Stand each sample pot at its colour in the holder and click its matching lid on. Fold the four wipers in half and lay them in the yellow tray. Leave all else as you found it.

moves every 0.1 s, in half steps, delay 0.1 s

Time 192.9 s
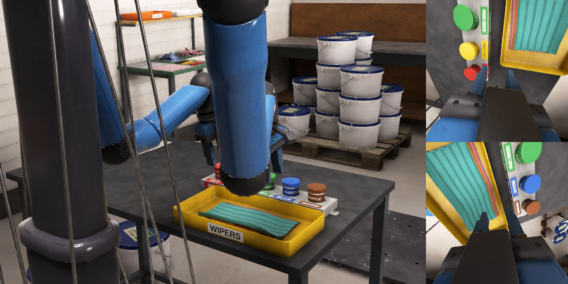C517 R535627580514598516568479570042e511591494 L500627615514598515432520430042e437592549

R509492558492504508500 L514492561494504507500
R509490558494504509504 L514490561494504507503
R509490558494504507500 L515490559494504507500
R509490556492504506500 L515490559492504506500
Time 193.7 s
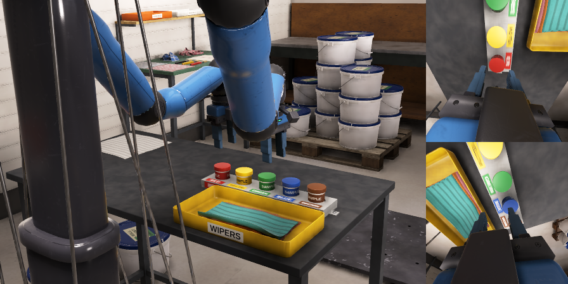C517 R539624605504600503574495567049e519573524 L506623642504600503426505433048e454576575

R505494532497502503500 L508492535497502503500
R504494526497502503500 L506494528497502503500
R502494517 L505496520498502501500
R502496511500502502500 L503496513
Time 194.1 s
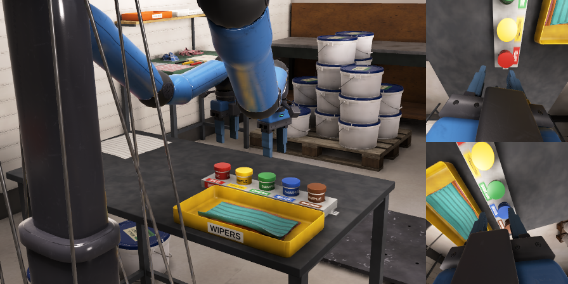C517 R540623612501600500575499566049e521563534 L508623649501600501425501434048e460567584

R501498504 L502498507500500500500
R501498502500500500500
L500498498
hold
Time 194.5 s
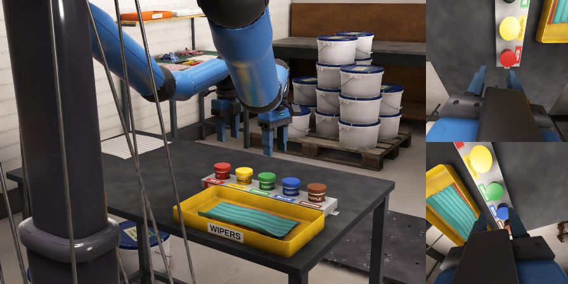C517 R541622613500600500576500565049e522560536 L508622651500600500424500435048e461564586

R498498500
B502504501
B504510502
B507517504
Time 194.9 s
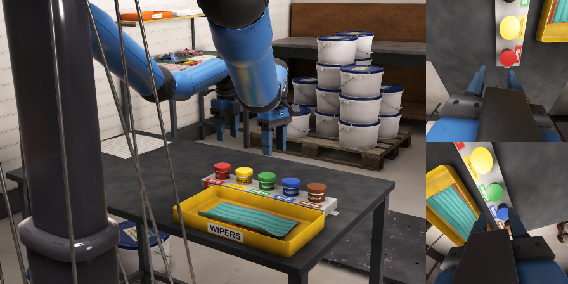C517 R540622614500600500576500565049e522560536 L508622651500600500424500434048e460564587

B510524506
B514531507
B516537508
B518542510
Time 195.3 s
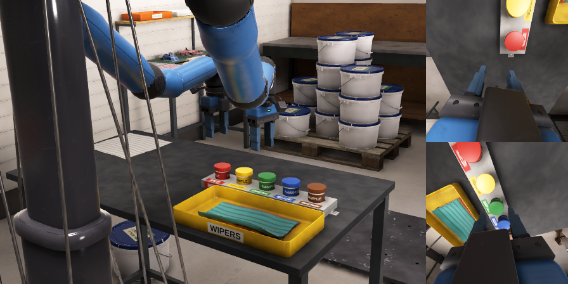C517 R533622624500600500575500566049e515560547 L500622661500600500426500433048e453564596

B520548512
B522552512
B524556513
R498500501 B525559514
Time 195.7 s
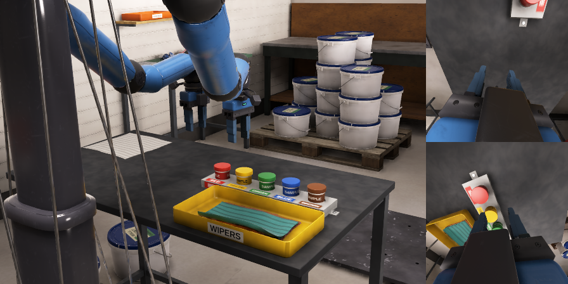C517 R514622650500600500572500569049e502560569 L480622686500600500428500430048e438564616

B526562515
B527563515
B527564515
B527565515
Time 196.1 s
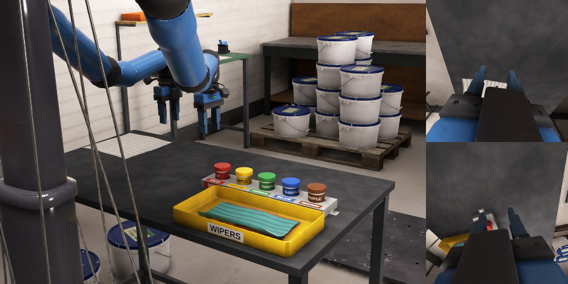C517 R491622679500600500569500572049e483560596 L455622713500600500431500427048e417564641

B527564515
B526562515
B525559514
B524557513
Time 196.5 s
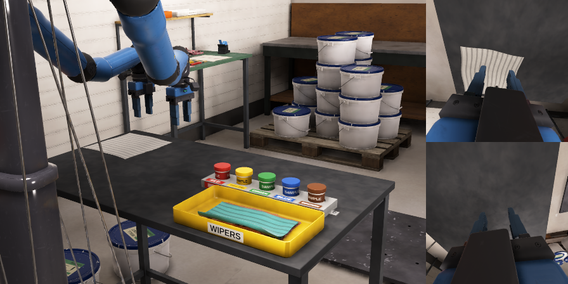C517 R466622707500600500565500576049e462560624 L428622739500600500435500424048e394564665

B522553512
B520548512
B519543511
B516538509
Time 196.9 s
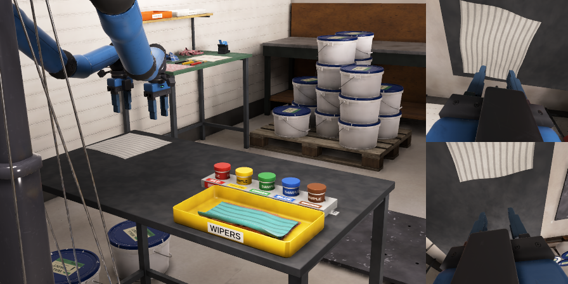C517 R445622729500600500563500578049e443560647 L406622760501600500438500422048e374564685

B513532507
B511525506
B508518505
B505511503
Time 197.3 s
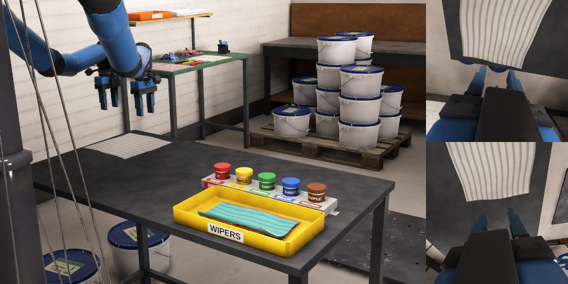C517 R433622740500600500561500579049e431560660 L394622770501600500439500420048e361564697

hold
hold
hold
hold
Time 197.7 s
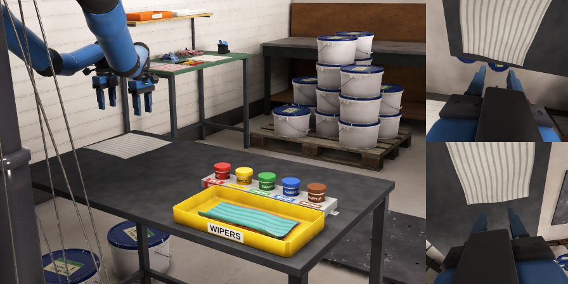C517 R431622743500600500561500580049e429560663 L392622772500600500440500420048e358564699

hold
hold
hold
hold
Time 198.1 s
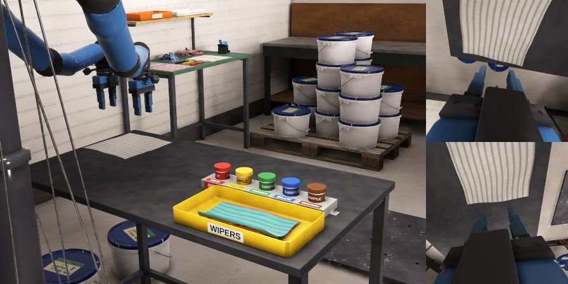C517 R431622743500600500561500580049e429560663 L391622772500600500440500420048e358564699

hold
hold
R500504498 L500502498
R500516500e500516500 L500516500e500516500
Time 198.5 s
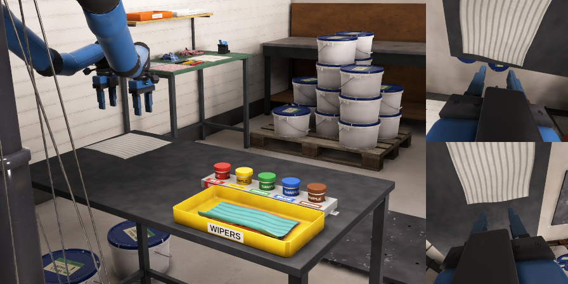C517 R431622743500600500561500580049e429560663 L392622772500600500440500420048e358564699

R498532500e500534500 L498534500e500534500
R500544502e500542500 L500544500e500542500
R500552502e500540502 L500550502e500542500
R500548500e500540500 L500548500e500540500
